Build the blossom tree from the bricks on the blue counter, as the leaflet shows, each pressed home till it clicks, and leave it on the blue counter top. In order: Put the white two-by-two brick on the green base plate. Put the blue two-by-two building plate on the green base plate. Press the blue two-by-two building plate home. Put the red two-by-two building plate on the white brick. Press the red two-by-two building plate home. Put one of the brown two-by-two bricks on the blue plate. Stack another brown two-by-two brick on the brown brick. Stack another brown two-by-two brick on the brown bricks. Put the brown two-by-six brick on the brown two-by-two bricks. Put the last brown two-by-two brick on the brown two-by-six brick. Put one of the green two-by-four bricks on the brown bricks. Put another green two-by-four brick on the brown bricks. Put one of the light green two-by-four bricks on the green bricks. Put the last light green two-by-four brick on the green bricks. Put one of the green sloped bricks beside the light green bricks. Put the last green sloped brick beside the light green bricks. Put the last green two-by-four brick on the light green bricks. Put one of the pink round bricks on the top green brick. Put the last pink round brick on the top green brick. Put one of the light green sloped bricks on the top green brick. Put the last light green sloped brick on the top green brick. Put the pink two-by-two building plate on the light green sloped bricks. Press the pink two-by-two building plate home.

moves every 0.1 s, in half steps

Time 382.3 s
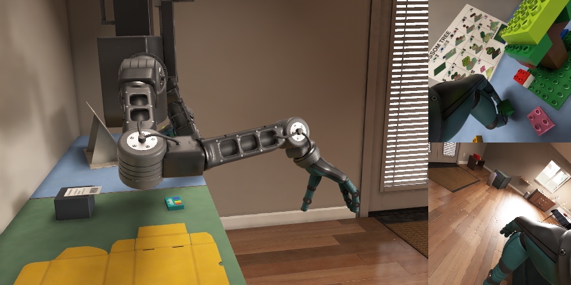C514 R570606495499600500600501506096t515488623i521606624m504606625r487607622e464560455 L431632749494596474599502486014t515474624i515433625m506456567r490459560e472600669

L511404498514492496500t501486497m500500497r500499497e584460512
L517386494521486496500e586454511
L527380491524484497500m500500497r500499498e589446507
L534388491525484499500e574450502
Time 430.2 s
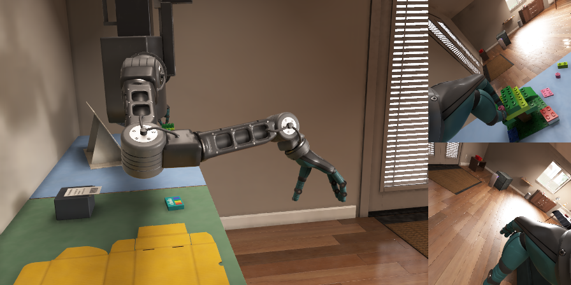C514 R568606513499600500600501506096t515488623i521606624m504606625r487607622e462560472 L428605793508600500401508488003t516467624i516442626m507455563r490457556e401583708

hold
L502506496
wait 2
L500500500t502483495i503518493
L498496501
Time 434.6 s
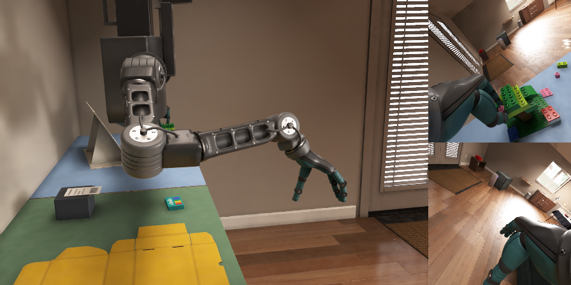C514 R568606512499600500600501506096t515488623i521606624m504606625r487607622e462560472 L428607793508600500401508488011t517473625i516438626m507455563r490457556e401583708

Lt499502500i499493500m500501507r500503507
L501498502m500500506r500502506
Lm499499506r500501504
Lt499499500i500501500m499500505
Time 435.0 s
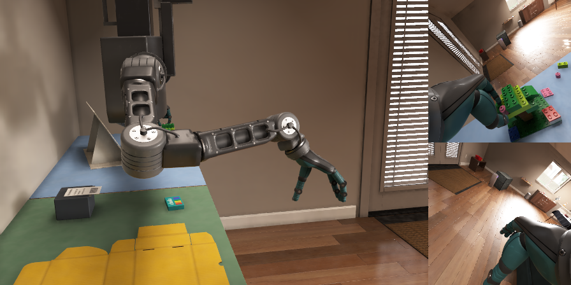C514 R568606512499600500600501506096t515488623i521606624m504606625r487607622e462560472 L428606793508600500401508487017t516475625i515431626m507457571r490460564e401582708

Lm500500502r500500502
Lt499494500i500507500m500499502
hold
L500498500t500494500i501507500
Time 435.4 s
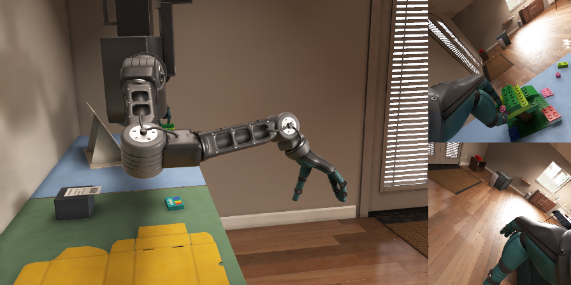C514 R568606512499600500600501506096t515488623i521606624m504606625r487607622e462560472 L428606793508600500401508488010t515471625i515436626m506456574r490460566e401582709

Lt500494500i501507500
Lt500499500i501507500
Li500507500
Lt501494498i501505498
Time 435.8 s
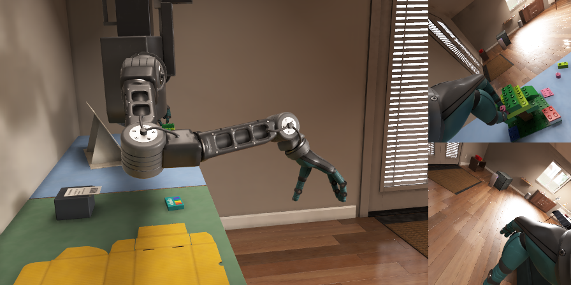C514 R568606512499600500600501506096t515488623i521606624m504606625r487607622e462560472 L428606793508600500401508488006t515469625i516442627m506456574r490460566e401582709

Lt502486496i502510496m500500497r500500498
Lt502480493i503514493r500500497
Lt502480493i503517493m500500497r500500497
Lm500500497r500500497
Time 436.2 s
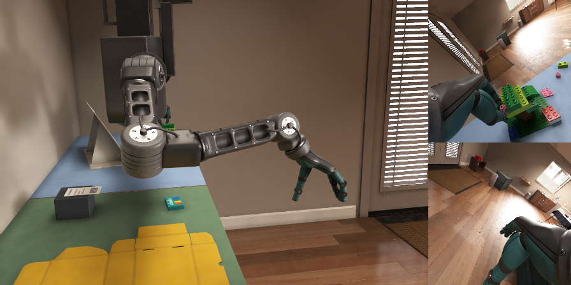C514 R568606512499600500600501506096t515488623i521606624m504606625r487607622e462560472 L428606793508600500401508487002t515466624i517442626m506456571r490460563e401582709

L500502500i503518493m500500497r500500497
L499504498m500500497r500500497
L501504497i502519492m500500497r500500497
L500506496t502481494m500500497r500499497
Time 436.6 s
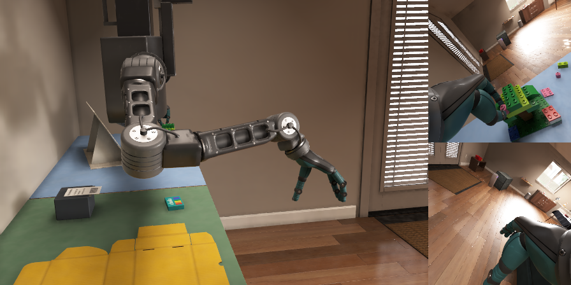C514 R568606512499600500600501506096t515488623i521606624m504606625r487607622e462560472 L428606793508600500401508487002t515466624i519442626m506456568r490460560e401583708

Lm500500497
L501508497t504481493m500500497r500499498
hold
Lm500499498r500499499
L500506496
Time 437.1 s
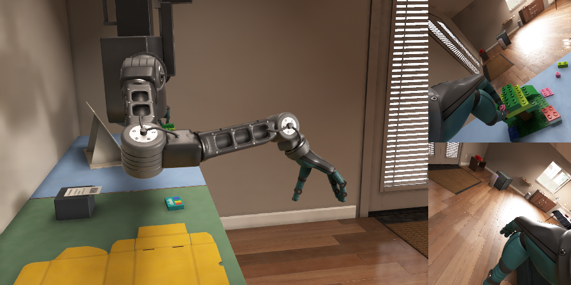C514 R568606512499600500600501506096t515488623i521606624m504606625r487607622e462560472 L428606793508600500401508488002t514466624i517442625m506455564r490458557e401583708

hold
Lr499499499
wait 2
Lt503490498i501510497
L501504497t499500500i500501500r501501501
L500504500t500502500i500498500
L500502500t500504500i500496500
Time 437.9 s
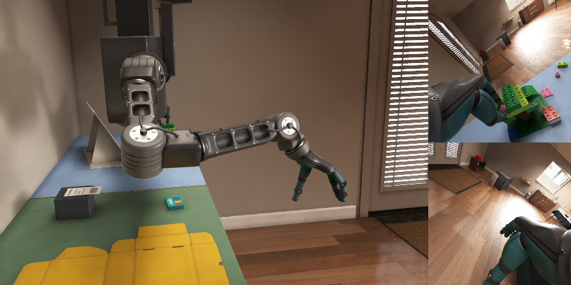C514 R568606512499600500600501506096t515488623i521606624m504606625r487607622e462560472 L428606793508600500401508488005t513468624i517441626m506455563r490458556e401583708

L500500500t501508500i499490500m500500502r500501502
L500496500t502508500i499491500m500502506r500501505
Lt501504500m500501504r500501505
Li499499500m500501507r500501506
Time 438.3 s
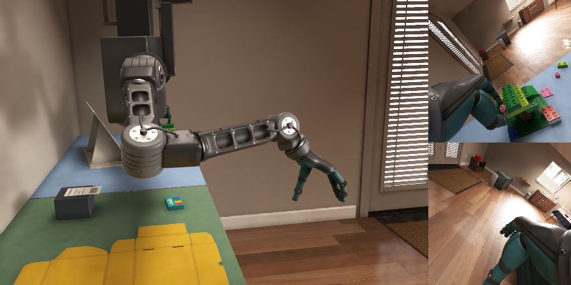C514 R568606512499600500600501506096t515488623i521606624m504606625r487607622e462560472 L428606793508600500401508487017t515475624i516431626m506456567r490459561e401583708

Lm500502504r500501505
Lm500501504
Lm500500502
L500496500
L500488500m500499502
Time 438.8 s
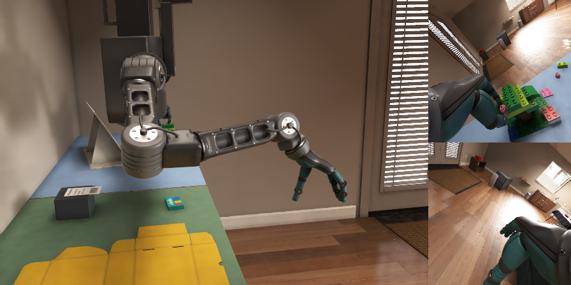C514 R568606512499600500600501506096t515488623i521606624m504606625r487607622e462560472 L428606793508600500401508487016t515475624i515431626m506457573r490460566e401583708

L500472500t500502500i500498499e487488506
L500452500e474474507
L523446491501502502500e479482504
L567458471501504502500e500504496
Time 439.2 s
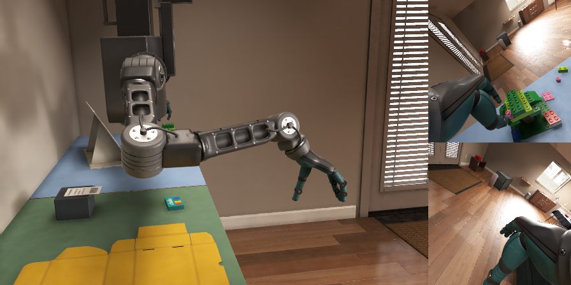C514 R568606512499600500600501506096t515488623i521606624m504606625r487607622e462560472 L429598792507600500401507488019t515477624i515430625m506457574r490460566e398579709

L607482453499506503500
L626504445500508504500
L626520445500508504500
L626528445500508504500
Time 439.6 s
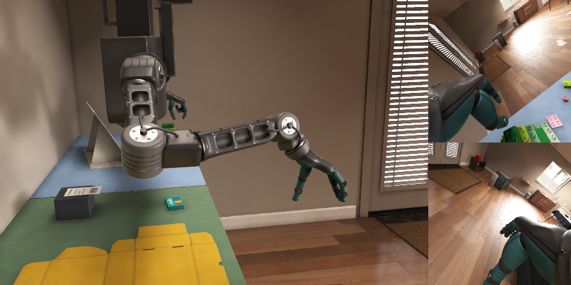C514 R568606512499600500600501506096t515488623i521606624m504606625r487607622e462560472 L452597783504600500400504493019t515477624i515430625m506457574r490460566e402584706

L624536446500508504500
L621546445502508503500
L608558451502508503500
L588568460502508503500
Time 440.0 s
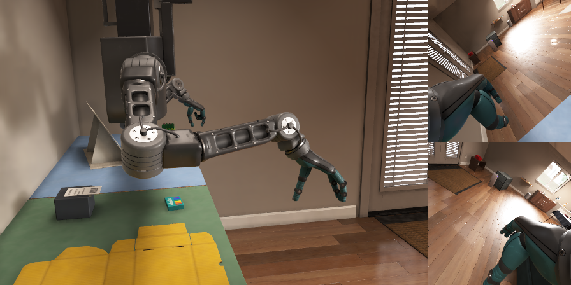C514 R568606512499600500600501506096t515488623i521606624m504606625r487607622e462560472 L474605773501600501400501498019t515477624i515430625m506457574r490460566e408589704

L562568474
L531558486500504500500
L510538494
L502518499
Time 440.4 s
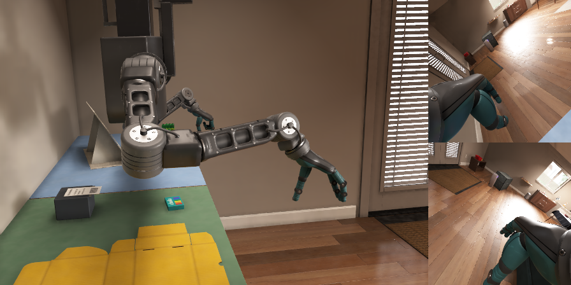C514 R568606512499600500600501506096t515488623i521606624m504606625r487607622e462560472 L485618768499600501400499501019t515477624i515430625m506457574r490460566e411592702

L501504502500500500500
hold
hold
L497500499 B500499501
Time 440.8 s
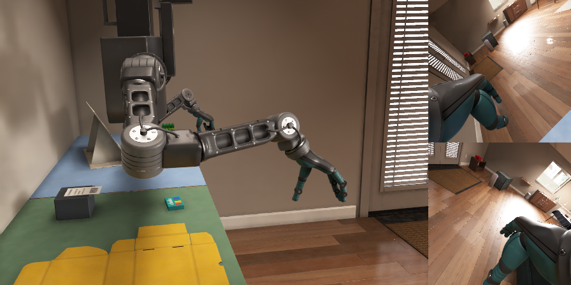C514 R568606512499600500600501506096t515488623i521606624m504606625r487607622e462560472 L485618769499600501400499501019t515477624i515430625m506457574r490460566e411592702

B500492508
L499500498 B502477520
B504461534
R502496492 B505448545
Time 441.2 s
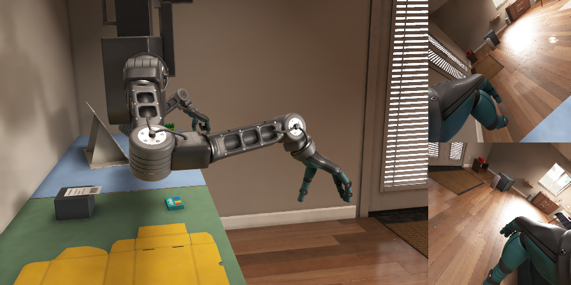C514 R573607512499600500599501511096t515488623i521606624m504606625r487607622e469561466 L478618764499600501400499497019t515477624i515430625m506457574r490460566e407592693

B503442550
B501443549
B499452542
B498466530
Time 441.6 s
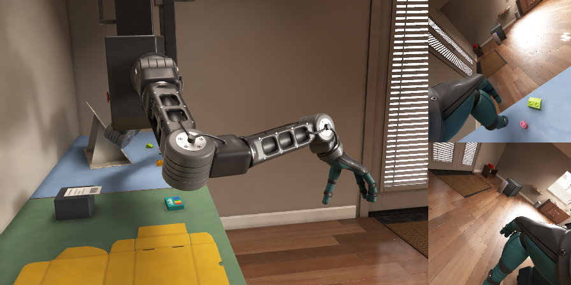C514 R586606508499600500597501523096t515488623i521606624m504606625r487607622e490560449 L461619746499600501401499485019t515477624i515430625m506457574r490460566e399592666

B499483515
hold
hold
hold
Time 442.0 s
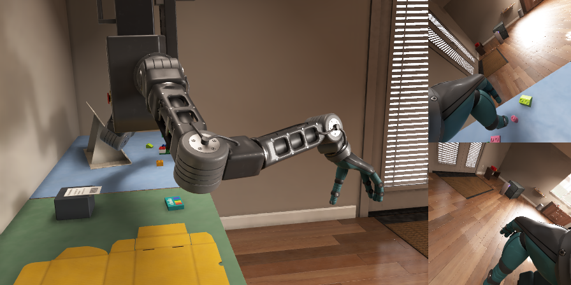C514 R590606508499600500596501527096t515488623i521606624m504606625r487607622e494560446 L456618741499600501402500481019t515477624i515430625m506457574r490460566e397592660

hold
hold
hold
hold
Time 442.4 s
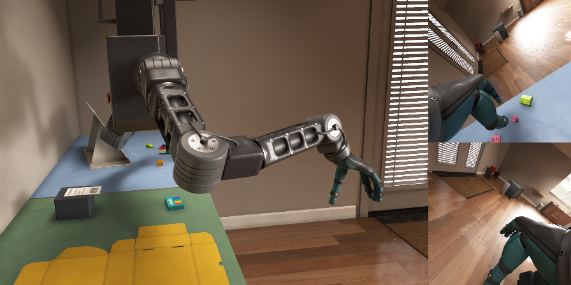C514 R590606508499600500596501527096t515488623i521606624m504606625r487607622e494560446 L456618741499600501402499481019t515477624i515430625m506457574r490460566e397592661

hold
hold
L498520501502500492500
L496540500503498486500
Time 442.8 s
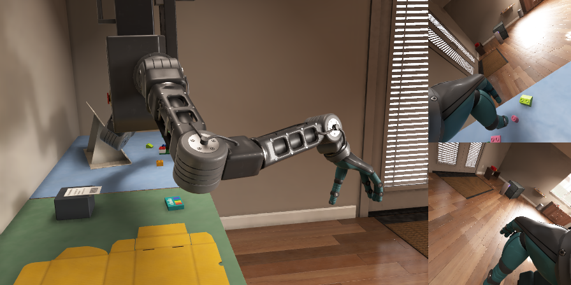C514 R590606508499600500596501527096t515488623i521606624m504606625r487607622e494560446 L456619741501600501402501481019t515477624i515430625m506457574r490460566e397593660

L496550498502498487500
L500538500
L501522502501500497500
hold
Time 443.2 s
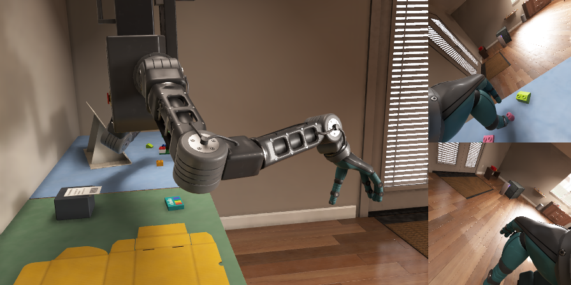C514 R590606508499600500596501527096t515488623i521606624m504606625r487607622e494560446 L455627741507600502402507480019t515477624i515430625m506457574r490460566e399595656

hold
hold
hold
L498510501
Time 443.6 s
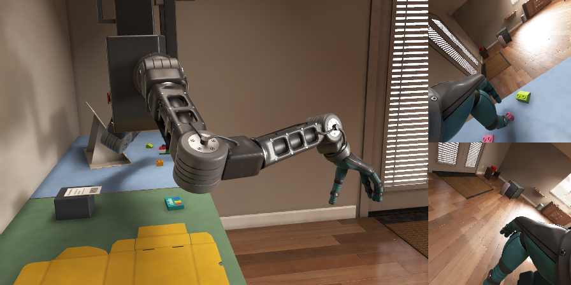C514 R590606508499600500596501527096t515488623i521606624m504606625r487607622e494560446 L455627741507600503402507480019t515477624i515430625m506457574r490460566e399595656

L498522501
L498532501499502498500
L498534501t500495500i499503500
L498530501
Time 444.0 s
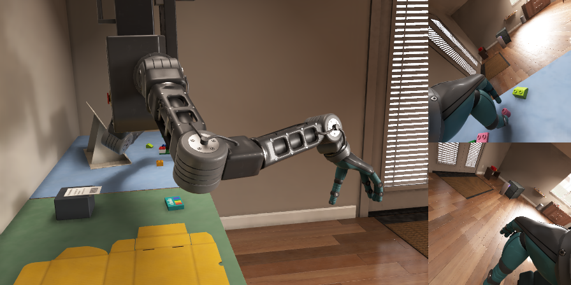C514 R590606508499600500596501527096t515488623i521606624m504606625r487607622e494560446 L455634741508600502402508481016t515474624i515431625m506457574r490460566e399595655

L499524498t500495500i500503500
L500516500t500496500i500504500
L500510500t500496500
Lt500496500i500504500
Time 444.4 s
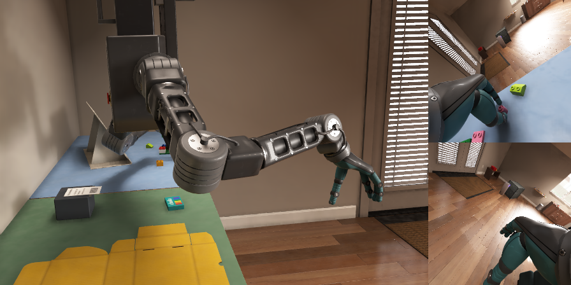C514 R590606508499600500596501527096t515488623i521606624m504606625r487607622e494560446 L455637741508600502402508481009t515469624i515435625m506457574r490460566e400596655

Lt500496500i500504500
Lt500496500i500504500
Lt500496500i500504500
Lt500499500i500501500
Lt501496499i501504499
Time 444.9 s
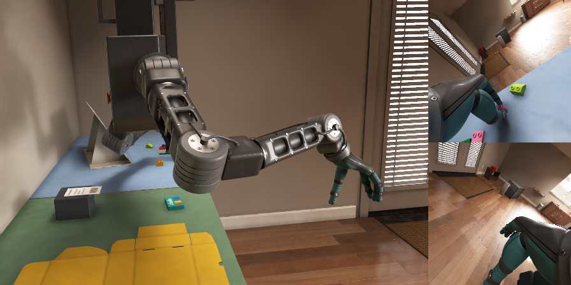C514 R590606508499600500596501527096t515488623i521606624m504606625r487607622e494560446 L455637741508600502402508481004t515466625i515438626m506457574r490460566e400596655

Lt501491497i502509497m500500497r500500498
Lt501488496i502512496r500500497
Lm500500497r500500497
Lt500495498i500505498m500501500r500500499
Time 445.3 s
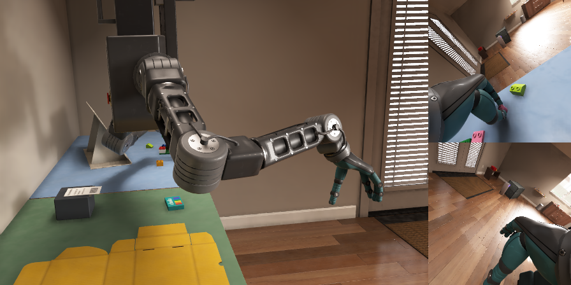C514 R590606508499600500596501527096t515488623i521606624m504606625r487607622e494560446 L455637741508600502402508481002t515465624i516439625m506456571r490460563e400596655

Lt500501500i500499500m500500502r500500502
L500500500500498500500t500503500i500497500
hold
hold
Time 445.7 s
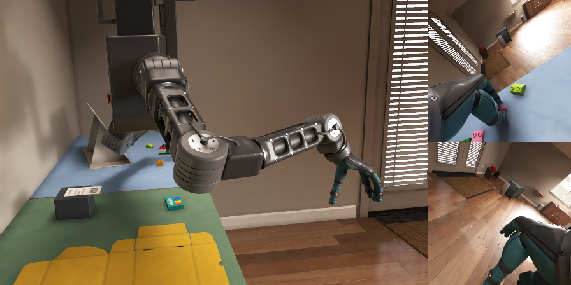C514 R590606508499600500596501527096t515488623i521606624m504606625r487607622e494560446 L455637741508600502402508480006t515467624i516437625m507456573r490460565e400596654

L501498502t500502500i500500501
Lt500502500m500500501r500500501
L502498503t500502500
Lt500496500i500506499
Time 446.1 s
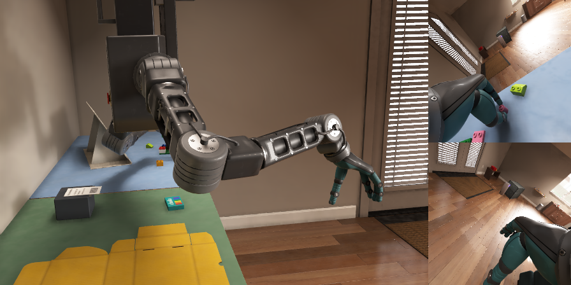C514 R590606508499600500596501527096t515488623i521606624m504606625r487607622e494560446 L455636742508600502402508480008t515469624i516436626m507456574r490460566e400596655

Li500507499
Li500506500
Lt500498499i500502499
Lt501493498i501507497m500500498r500499499
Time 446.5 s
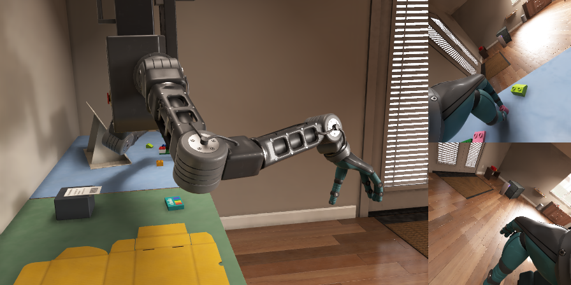C514 R590606508499600500596501527096t515488623i521606624m504606625r487607622e494560446 L455636742508600502402508480004t515467624i515440626m507456574r490460566e400596655

Lt501488496i502511495m500500497r500500497
Li502511496m500500497
Lt501488496m500500497r500500497
Lm500500497r500500497
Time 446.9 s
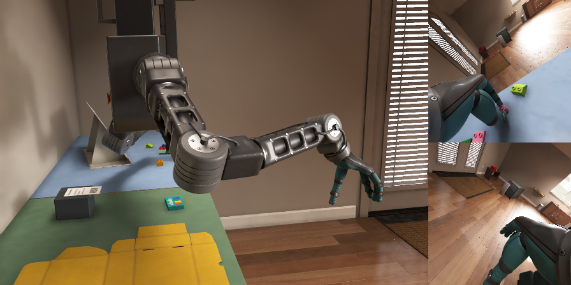C514 R590606508499600500596501527096t515488623i521606624m504606625r487607622e494560446 L455636742508600502402508480003t515466624i516441625m507456571r490460563e400596655

Lm500500497r500500497
Lm500500497r500500497
hold
Lm500500497r500499497
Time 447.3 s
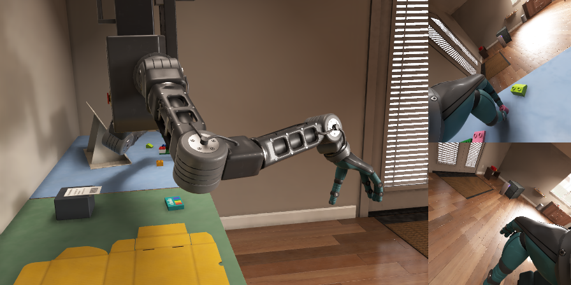C514 R590606508499600500596501527096t515488623i521606624m504606625r487607622e494560446 L455636742508600502402508480003t515466624i516441625m507456567r490460559e400596655

hold
Lm500500497
Lr500499499
L500484500t501490497i501509497m500499498
L498456501t501492498i501508498r500498499
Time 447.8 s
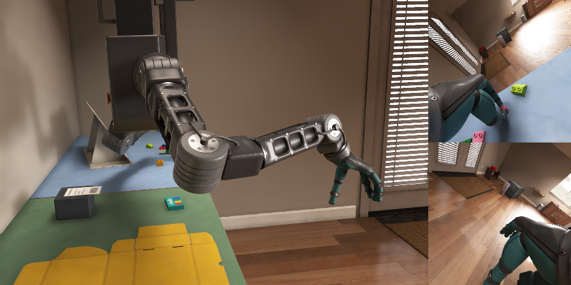C514 R590606508499600500596501527096t515488623i521606624m504606625r487607622e494560446 L455636742508600502402508480003t515466624i516441625m507456563r490458556e400596655

L496420512500502500500i501507498
L489388528500506500500t501493498i501507498
L478374553500508500500t501494498i501506498
L470378577499508498500m500500501r500500501
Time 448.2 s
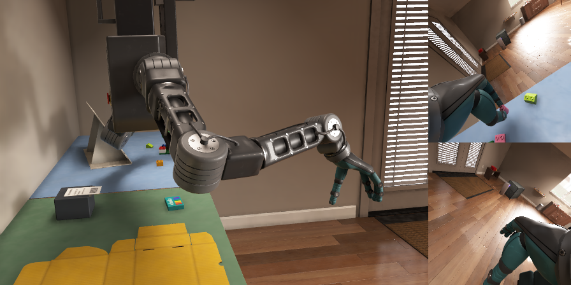C514 R590606508499600500596501527096t515488623i521606624m504606625r487607622e494560446 L453616747508600502402508483004t515467624i516441625m507455563r490457556e397591664

L461396598499508498500
L456412613499510498500i501505499r500501501
L454432617499508498500
L455452614499508498500m500501501r500501501
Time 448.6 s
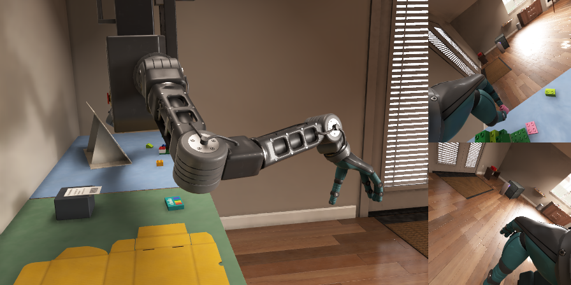C514 R590606508499600500596501527096t515488623i521606624m504606625r487607622e494560446 L444597768509600500401509489004t515466624i516440625m507455564r490457557e399577686

L464484587t501495499
L481518549501502502500t500495499
L492534514
L497524499501500502500
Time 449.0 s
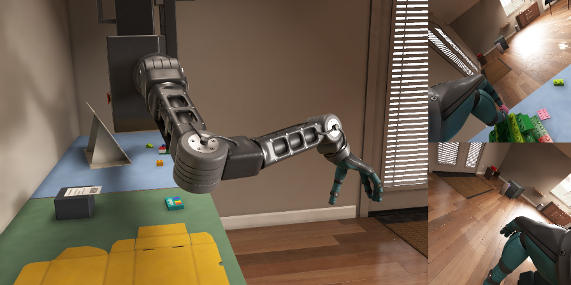C514 R590606508499600500596501527096t515488623i521606624m504606625r487607622e494560446 L440598780510600500401509492004t515467624i516440625m507456564r490458557e402568695

L500508500
hold
hold
hold
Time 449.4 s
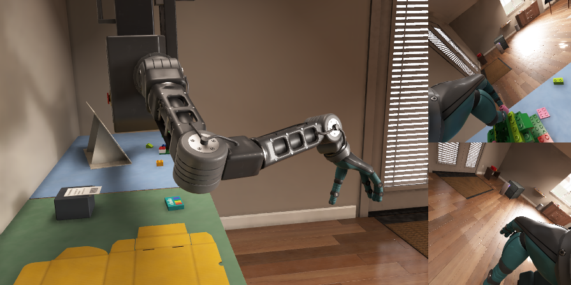C514 R590606508499600500596501527096t515488623i521606624m504606625r487607622e494560446 L440599780509600500401509492004t515467624i516440625m507456564r490458557e402568695

hold
hold
L501504497505500501500t501491498i501510497
L502508496511498503500t502489497i502512496
L502512496510498501500t502488497i502513496m500499499r500499499
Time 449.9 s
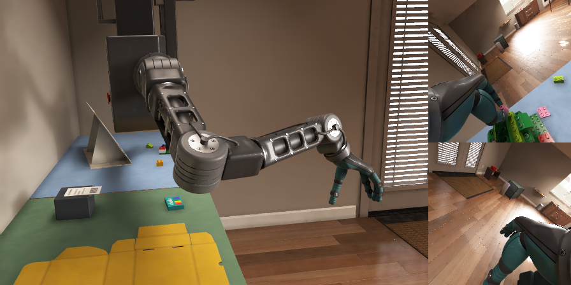C514 R590606508499600500596501527096t515488623i521606624m504606625r487607622e494560446 L440599780508600504401509492003t515466624i516441625m507456564r490458557e401570693

L502512499t501487496
L501518502
L501524502
L501522502
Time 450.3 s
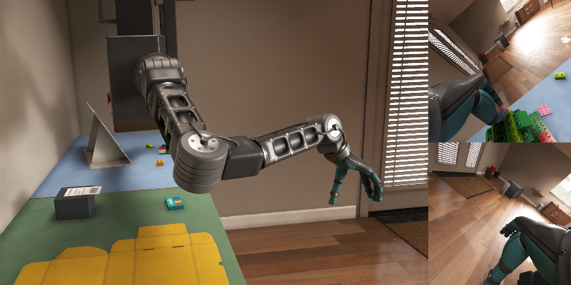C514 R590606508499600500596501527096t515488623i521606624m504606625r487607622e494560446 L440603780508599506401509491003t515466624i516441626m507455563r490457557e401572692

L504514502
L503508505
L502506503
L501506502
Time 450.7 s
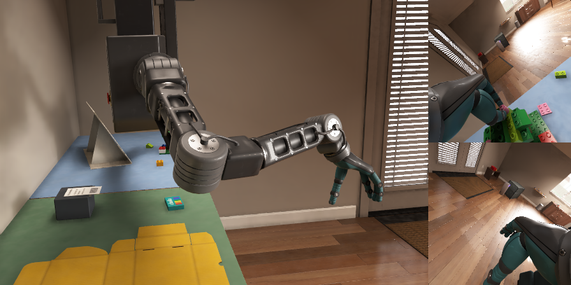C514 R590606508499600500596501527096t515488623i521606624m504606625r487607622e494560446 L441605781509599506401509491003t515466624i516441626m507455563r490457556e402572692

hold
hold
hold
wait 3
L500500500
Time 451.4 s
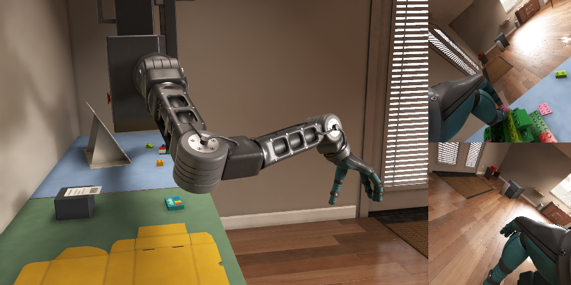C514 R590606508499600500596501527096t515488623i521606624m504606625r487607622e494560446 L441605781509599506401509491003t515466624i516441626m507455563r490457556e402572692

L500496500
hold
L503498501
L501502502
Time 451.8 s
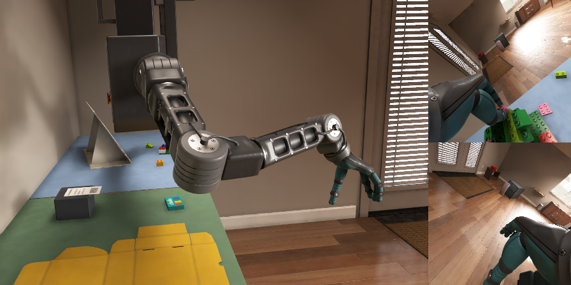C514 R590606508499600500596501527096t515488623i521606624m504606625r487607622e494560446 L441604781508599506401509491003t515466624i516441626m507455563r490457556e402572693

L500504500
L498504501
hold
L496502500
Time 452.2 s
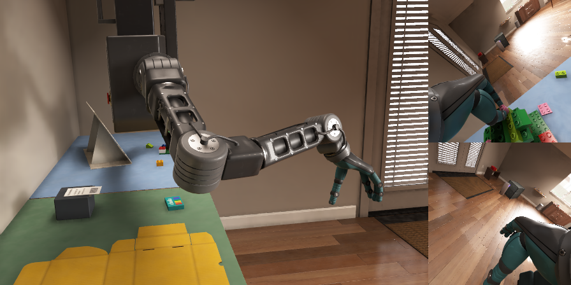C514 R590606508499600500596501527096t515488623i521606624m504606625r487607622e494560446 L441605781508599506401509491003t515466624i516441626m507455563r490457556e402572693

hold
hold
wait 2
L500502500
hold
